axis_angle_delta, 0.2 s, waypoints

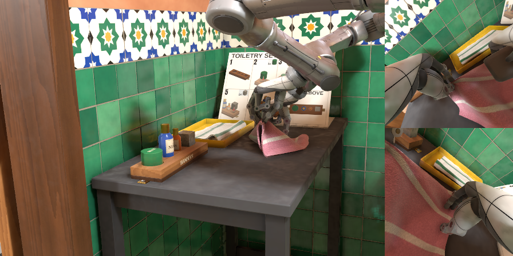R 530 -295 839, 0 0 -100, 100 -3 0, 41, tips 14 23 135, 26 75 136, 7 85 136, -11 43 71. L 512 -136 922, 22 0 -97, -97 -2 -22, 1, tips 19 -50 132, 26 -67 135, 5 -66 135, -11 -46 60. Base. Camera 106 1058 1186, 46 -86 -22, -88 -47 -4

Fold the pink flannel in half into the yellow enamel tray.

right position: 0.0 0.0 -0.3; rotation: 0.55 0.80 -0.24 0.1; gripper: 0.0; thumb: 0.4 3.5 -1.2; index: -0.2 -1.7 -0.5; middle: -0.1 -1.7 -0.5; ring: 0.0 0.0 -0.3
left position: 0.0 0.0 0.0; gripper: 0.0; thumb: 0.4 -3.1 -1.8; index: -0.4 2.1 -0.8; middle: 0.0 1.8 -1.0; ring: 0.0 0.1 0.0
base: 0.0 0.0 0.0
